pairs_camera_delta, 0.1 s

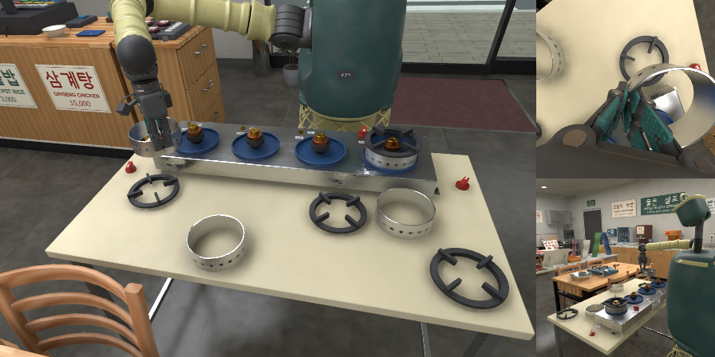R -285 -100 920, 5 78 62, -53 -51 68, 7. Base. Camera 665, -6 -78 -62

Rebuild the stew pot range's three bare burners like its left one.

position x=+29 y=-41 z=+22 rotation rx=+0.7 ry=+0.1 rz=-0.3 grip=-7 | base forward=+0 left=+0 turn_left=+0.0
